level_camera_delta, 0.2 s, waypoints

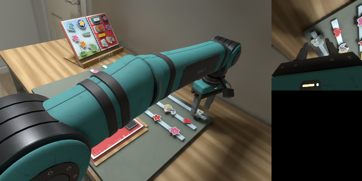R 281 437 522, 0 100 1, -88 1 -47, 57. Camera 492, 5 59 81, 100 -9 0

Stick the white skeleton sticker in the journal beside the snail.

R499518500500499500460
